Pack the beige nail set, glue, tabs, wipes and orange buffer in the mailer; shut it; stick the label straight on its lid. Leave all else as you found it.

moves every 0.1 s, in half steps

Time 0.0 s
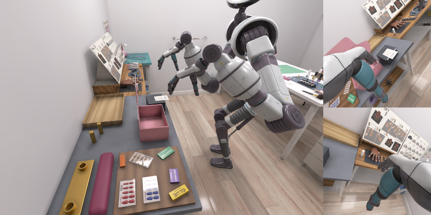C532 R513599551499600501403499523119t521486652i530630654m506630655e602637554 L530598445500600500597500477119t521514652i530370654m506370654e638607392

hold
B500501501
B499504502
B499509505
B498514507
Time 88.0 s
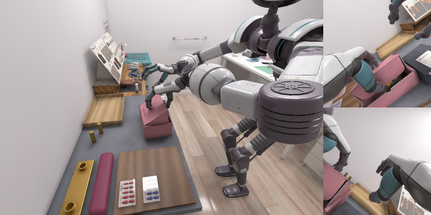C532 R481595473427561470447421468077t522509653i530608655m506606655e581594603 L494613428476597498597524507063t522483653i530400655m506400654e569548322

R522514505499504498500t500508500i500493500m500491500e512506505 L510512499501502487500t500500501i500499500m500499500
R539524508499508496500t499510500i500490500m500490500e520512507 L515516500501502479500t499500500
R556534510499512496500t499511500i500489500m500489500e533524506 L516520500501502473500t500499500
R570544513497516495500t500510500i500489500m500489500e540532504 L514520498502500467500t500499500i500501500m500501500
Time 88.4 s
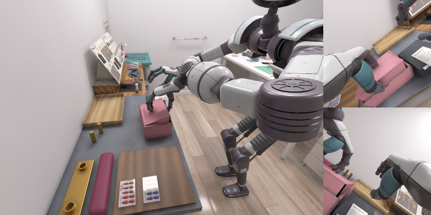C532 R488599474427563473444422472057t521519653i530597655m506595655e585597605 L496616428487599499599513506071t522487654i530397655m506395654e568547323

R576548515496518493500t500509500i500489500m500489500 L510518499501500463500t500500499i500499500m500501500
R578548515496518493500t500509500i500489500m500494500 L506514500502500467500t500505500i500495500m500497500
R574546516498516494500t500510500i500494500m500494500 L502508501502500475500t500507500i500493500m500494500
R563542512498514494500t500503500i500494500m500496500e537530499 L500496500500500485500i500494500m500495500
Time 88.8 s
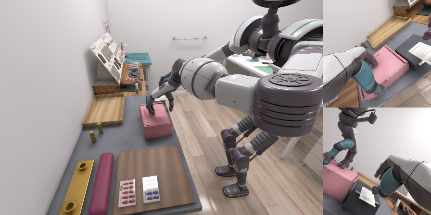C532 R506610479427566481437425482032t521532653i530584655m506584655e595605605 L499618428509600501599491506079t522491653i530392655m506392654e566545324

R546538509499512496500t500504500e526522497 L499488498500502492500i500495500m500496500
R524530504t500502499i500496499e517516495 L494476493498506494500m500499500
R511520501t501509498i500494498m500497499 L492464486497510495500i500501500m500501500
R504510501t500501500i500501500m500499500 L491468473493520489500i500503500e508468492
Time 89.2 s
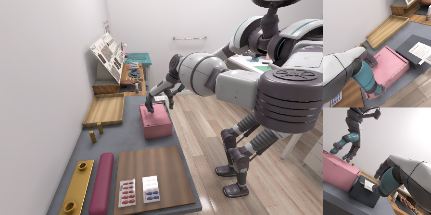C532 R511616480427566483435425485022t522537652i530578654m506580654e600608605 L498613426514599499599486501083t522493653i530389655m506391654e566542324

R502502499499500498500 L488478464490528486500
Ri500503501m500501500 L485484458490532484500i500502500
L487488458490532484500
L485488458488532485500
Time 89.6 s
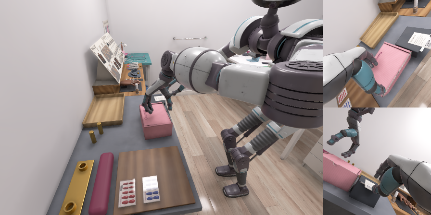C532 R511616480428567483435426485026t521534653i530581655m506581654e600608605 L496609417523596487595475480081t522493653i530391655m506391654e569537322

L487488458488532485500
L487486460490534484500e499480502
L487486458490534484500
L487486458488532485500
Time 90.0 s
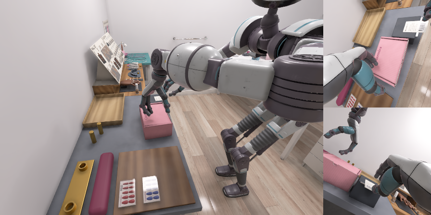C532 R511616480428567483435426485026t521534653i530581655m506581654e600608605 L494606408529592473584462460081t522493653i530392655m506391654e569534322

R500502500 L487488460488530485500
L489490468491526488500
L492494477494520491500
L497496488497510495500
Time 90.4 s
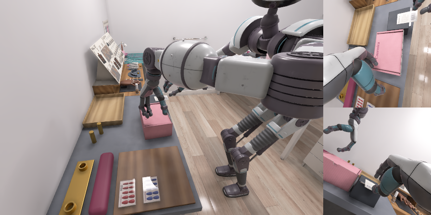C532 R511616480428567483435426485026t521534653i530581655m506581654e600609605 L492604401530588462572453449081t522493653i530392655m506391654e568532323

L499498496
hold
hold
R498510501
R496522501
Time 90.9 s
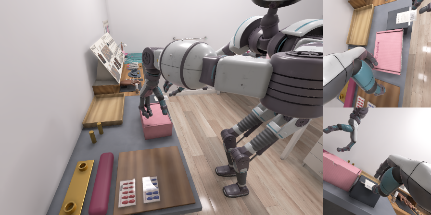C532 R511616480428567483435426485026t521534653i530581655m506581654e600609605 L492604401531587462572453449081t522493653i530392655m506391654e567532323

R494530500
R491532498
R487526497
R481518497e492504492
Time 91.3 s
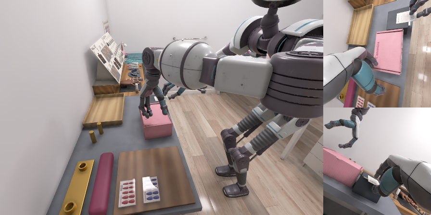C532 R509622479428567483435426485026t521534653i530581655m506581654e602611604 L492604401531587462572453449081t522493653i530392655m506391654e567532323

R480506495e485500491
R481498497e485500491
R487488497e488498495
R494482500e491494498
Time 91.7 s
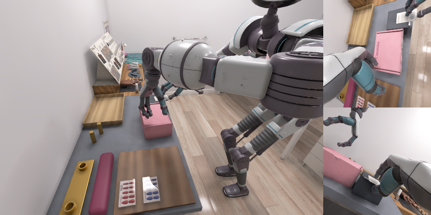C532 R505623479428567483435426485026t521534653i530581655m506581654e599611602 L492604401531587462572453449081t522493653i530392655m506391654e567532323

R498478499501500502500e491494498
R498482501
hold
hold
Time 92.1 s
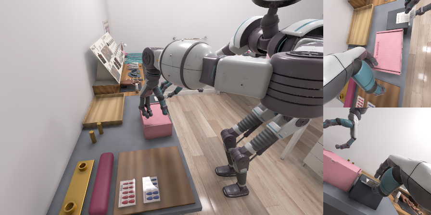C532 R505619479427567483435425485026t521534653i530581655m506581654e598610602 L492604401531587462572453449081t522493653i530392655m506391654e567532323

hold
R502500499t500504500i500496500m500497500
R504500499499500498500t500506500i500495500m500495500
R506502498i500494500
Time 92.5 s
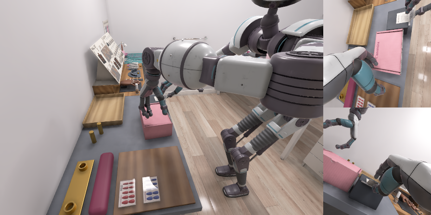C532 R505619478428567483435426485020t522537653i530578655m506578654e598610603 L492604401531587462572453449081t522493653i530392655m506391654e567532323

R504504501t500505500i500494500m500495500
R504506501t500504500i500494500m500495500
R504504501t500504500i500494500m500495500
R504504501t500505500i500494500m500495500
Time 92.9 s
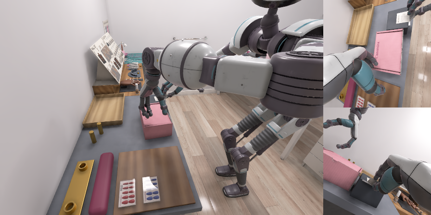C532 R506620479428567483435426485008t522543653i530571655m506572654e599610603 L492604401531587462572453449081t522493653i530392655m506391654e567532323

R504504501t500505500i500494500m500495500
R504504501t500505500i500495500m500495500
Rt500505500m500495500
R502502499t500501499i500497499m500500499
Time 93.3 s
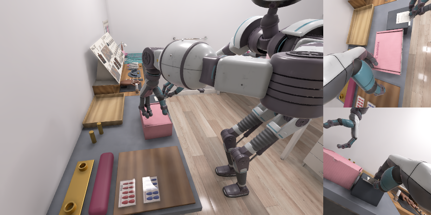C532 R507620479428567483435426485000t522547654i530566656m506567655e600610603 L492604401531587462572453449081t522493653i530392655m506391654e567532323

R500502500t500505498i500495498m500500499
Rt500508497i500493497m500499499
Rt501510497i500493497m500498499
hold
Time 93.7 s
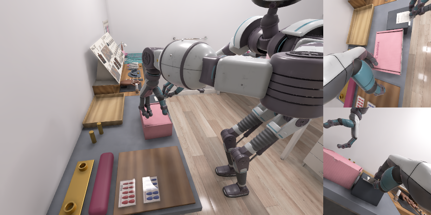C532 R507621479428567483435426485000t522548653i530565655m506566654e600610603 L492604401531587462572453449081t522493653i530392655m506391654e567532323

hold
R500494500
R498488499i499493498
R496478499501500502500
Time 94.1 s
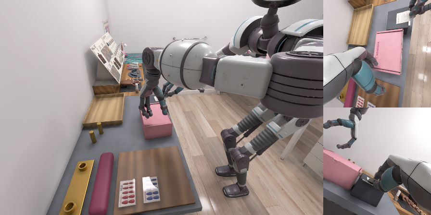C532 R507620479428567483435426485000t522549653i530565655m506566653e599610603 L492604401531587462572453449081t522493653i530392655m506391654e567532323

R496468499501500504500e485492500
R493458498499500504500e482488501
R488450495499500504500e479490497
R485442483498500507500t501506498i500495498e471498485
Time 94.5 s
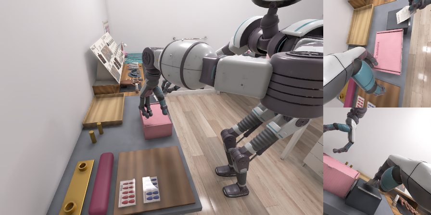C532 R505611478426565483437424485000t522549653i529564655m506566653e596608603 L492604401531587462572453449081t522493653i530392655m506391654e567532323

R486440469498500509500t501505499e463508470
R485452444498500509500e451524449
R484466424500500506500i500496499
R482482408499498504500
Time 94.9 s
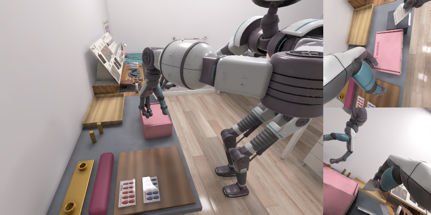C532 R502601468423561482441421486000t522549653i530564655m506566653e586613592 L492604401531587462572453450081t522493653i530392655m506391654e567532323

R481490402e446544403
R482496399499498504500e447536400
R482494401e449530402
R483498403499498502500e456528404
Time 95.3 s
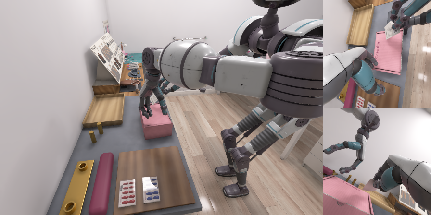C532 R498599447421559481443419486000t522549653i530564655m506566653e575621572 L492604401531587462572453450081t522493653i530392655m506391654e567532323

R483496409499498502500e462522411
R488498429m500498499e474514430
R492496453t501506498i499495498e484506455
R496498478t501505498e493502479
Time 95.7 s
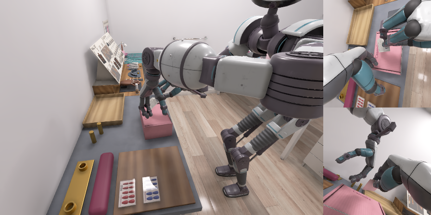C532 R496599431421558480444419486000t522549653i530564655m506566653e569624556 L492604401531587462572453449081t522493653i530392655m506391654e567532323

R500500494501500502500i500496498
hold
Rm500499500
R500500500498500501500 L500500500
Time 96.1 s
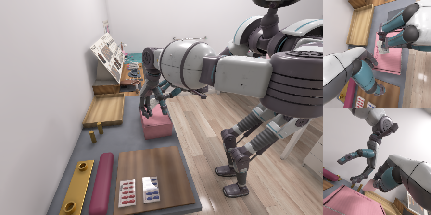C532 R496598430420557481444418486000t522549653i530564655m506565653e569625555 L492604401531587462572453449081t522493653i530392655m506391654e567532323

R498504501494502500500 L498500507
R499510502489506497500 L496502516
R499518502482512494500 L495502528
R498524501476516494500 L493504535e477494523
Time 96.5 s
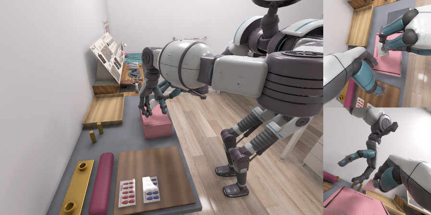C532 R495600431421557479442419494000t522549653i530564655m506565653e572628553 L491604404531587462572453449081t522493653i530392655m506391654e565532325

R498528501474518494500e532536463 L492504539501500502500
R498528501476516496500t501506498i499495498m500498498 L491504537
R499528502485512498500t501505499m500498499 L495508535
R502532501493506498500t501506498 L499516529
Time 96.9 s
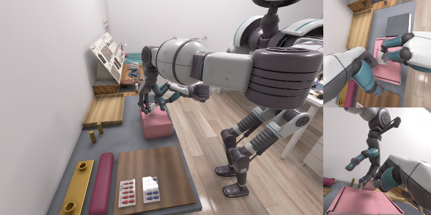C532 R495606431421557478440421514000t522549653i530564655m506565653e579635546 L489606412530588462572453450081t522493653i530392655m506391654e560532330

R504530501498504499500t501504499i500496499 L502518522
R506530500e514508505 L501518518
R511528501e510506508 L501518512
R511524503 L500518506
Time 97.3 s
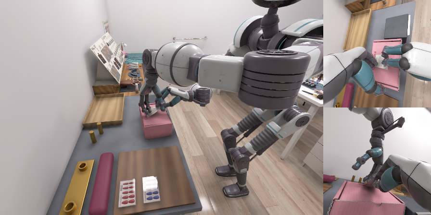C532 R496612431421557479440422516000t522549653i530564655m506565653e582637547 L490609416530588462572453449081t522493653i530392655m506391654e558534332

R511516501 L501518502
R506510500 L500516500
R504506501 L500514500
L500510500
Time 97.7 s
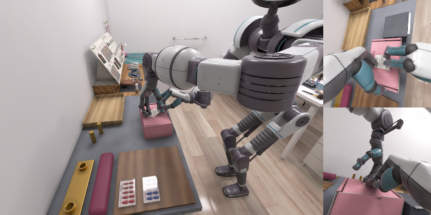C532 R498615431421557479439422516000t522549653i530564655m506565653e584638548 L489613416530588462573453449081t522493653i530392655m506391654e558535332

hold
hold
hold
L502508499i500498500
L502510499
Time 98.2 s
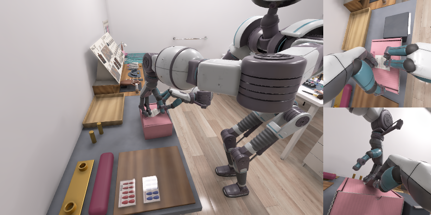C532 R498615431421557479439422516000t522549653i530564655m506565653e584638548 L489613416530588463573454449080t522493653i529394654m506391654e558536332

L501510498
L501510498498500499500i501496500
hold
Li501495500
hold
Li501494501
Rt501504499i500497499
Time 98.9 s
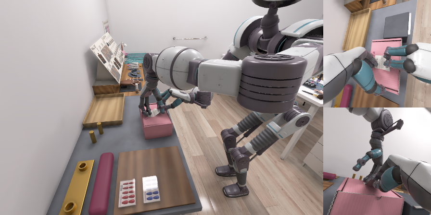C532 R498615431421557479439422516000t522549653i530564655m506565653e584638548 L489613416529588463573455449080t522493653i529394655m506391654e558536332

R498498501499498498500t500501500i500499500m500499500 L501512498i502493500
R498498501498498494500t500499500i500501500m500501500 Li502492500
R494496502498498486500
R492496502496498478500t500499500i500501500m500502500 Li502491500
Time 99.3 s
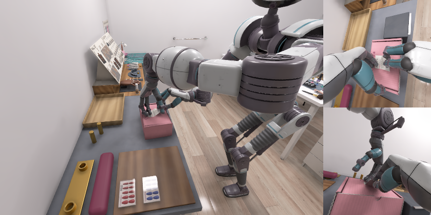C532 R498615432424561478436425516000t522548653i530565655m506565653e583638548 L489613416529588463573455449079t522493653i530395655m506391654e558536332

R490496503497498472500t500499500i500502500m500502500e481492491 Li502490499
R490498503495498466500t500497500i500503500m500503500e477488490
R489498505495496464500t500492500i500509500m500507501 Li501489499
R491500504495496464500t499487500i500513500m500510501
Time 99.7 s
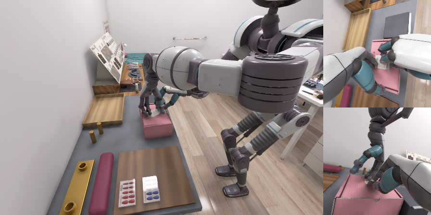C532 R497615432442577473419444516008t522542653i530571655m506571654e579636545 L489613416529588463573455449080t522493653i530394655m506391654e558536332

R493500504495496466500t499485499i500512500m500510501
R492498502496498468500t499488499m500507501 Li501489499
R495498503497498472500t499491499 Li501488499
R501498502498498478500e481490491
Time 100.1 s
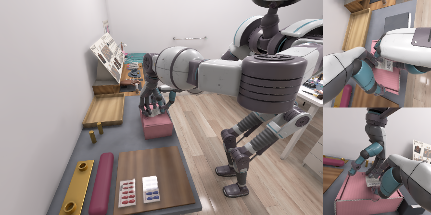C532 R496616433460587470408463516029t522531652i530580655m506580655e576634542 L489613417529588463573455449080t522493653i531394654m506391654e558536332

R507498502498498486500
R507498504500498492500t500503501 Li500487499
R507502504t500504501
R507502502t500505501
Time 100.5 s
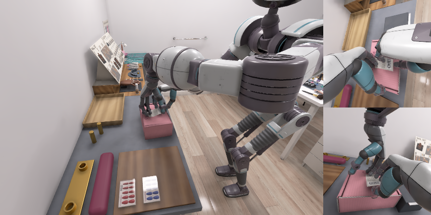C532 R498615433465589470406468515029t521531653i530580655m506580655e575633542 L490613416529588463573455449080t522493653i530393654m506392654e558536332

R509502502t500505501
R507500504t500502500i500498500 Li501487500
R505498513t501505499i500496499m500499499
R500496525t500502500i500500499m500501500
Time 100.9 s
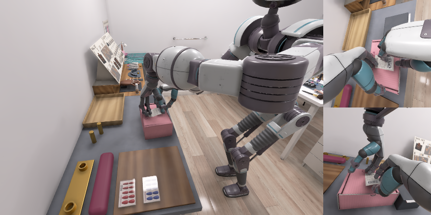C532 R500615434465589470406468515024t521535653i530579655m506580655e576634543 L490613416529588463573455449080t522493653i530393655m506392654e558536332

R496494538500496500500t500501500i500502500m500501500 Li500487499
R486494549503488503500e505482565
R470498553504478507500e503468590 L499512496
R458504552506470509500 Li500486498
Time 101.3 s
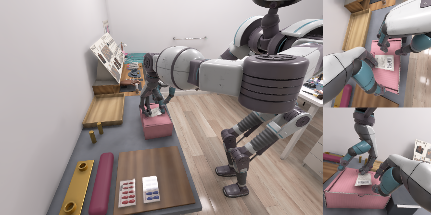C532 R496614445465588468407465504024t522536653i530580655m506580655e577631555 L490613416529588463573455449081t522493653i530392655m506392654e558536332

R458510546504470509500
R465512538504476507500
R481518522501486504500
R491518506
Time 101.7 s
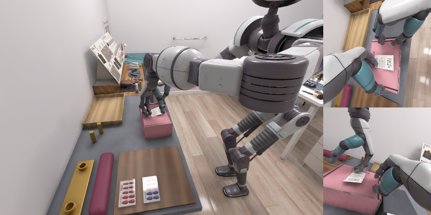C532 R491616451466588466409461490024t522536653i530580655m506580655e578624570 L490613416529588463573455449081t522493653i530391655m506392654e558536332

R498514499
hold
Li501488498
hold
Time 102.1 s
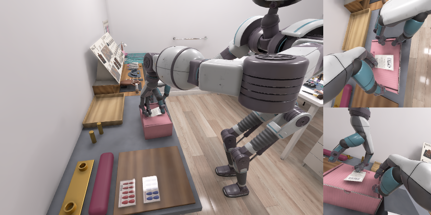C532 R491617451466588466409461490024t522536653i530580655m506580655e579625570 L490613416529588463573455449081t522493653i530391654m506392654e558536332

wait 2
Li500489499
R496506499t500499501
R496508499 L498510499i500489500
R498510501 L494510500i500490500
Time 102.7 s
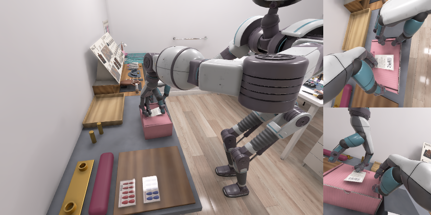C532 R491617451466588466409461490024t522536653i530580655m506580655e579625570 L490613416529588463573454449081t522493653i530391654m506392654e558536332

L488510503497498497500
R496510499t499497500 L483510506495498497500
Rt499496500 L484508510495498497500
R494512500t499495500 L495510512499498496500
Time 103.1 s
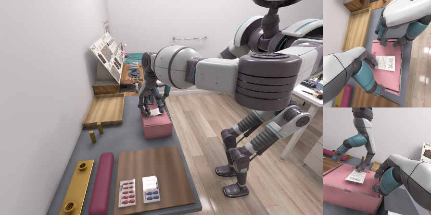C532 R491617451466588466409461490022t522538653i530580655m506580655e580625570 L488613418530587462573453450081t522493653i530393655m506392654e556536335

L507510511501498496500i501488499
R496510499 L521510511504500493500
Rt498495501 L532512512506500492500
L536512509506500490500i503492499
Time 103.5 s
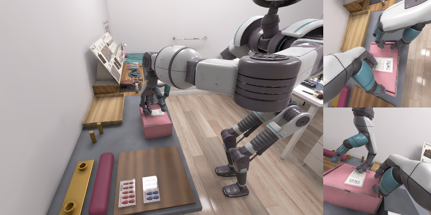C532 R491617451466588465409461490023t522537652i530580655m506580655e579625570 L491612420532588466572454449083t522493653i528388654m506392654e557537334

Rt498495502 L537512509504502491500
L537512509502502491500i503497500
R496512499t498494502 L540512510i504499500
R496512499 L537512509500500494500i503501501
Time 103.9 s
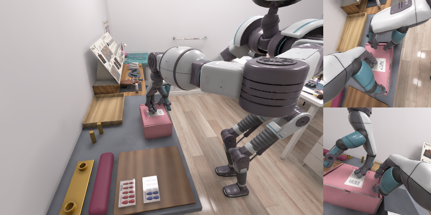C532 R491617451466588465409461490023t522537653i530580655m506580655e579625570 L498612422534589469571454447085t522493653i529384654m506392654e559538331

L537510507i502502501
R496510499 L530510505i501502500
Rt497493501 L524510504498502494500i501503500
L513508503
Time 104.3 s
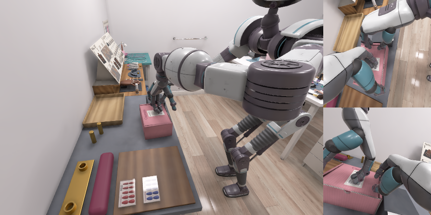C532 R491617451466588465409461490023t522537654i530580655m506580655e579625570 L505613424535588469571453447082t522493653i531389654m506392654e561539329

Li500501500
Li500501500
Rt497493500 Li499501500
R498510499t497492500i500501500m500501500 L499502498t499502500i499498500m500498500
R498500499t497488500i500504500m500505500 L499492498t499504500i499495500m500495500
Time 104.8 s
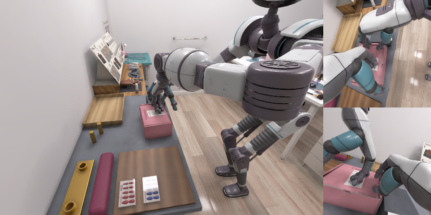C532 R491617451466588465409461490024t522536653i530581655m506580655e579625570 L506613425536588469570452446081t522493653i531391654m506391654e561539329

R497488503t497483500i500508500m500508500 L499476496i499494500
R496466516t498479500i500510500m500510500 L503454487501496504500t500503500
R494448533t499480499i500511500m500511500 L507440473504494509500i499500500e536472464
R489436554t502493500i500511500m500511500 L517434446510488516500i500501500e568474437
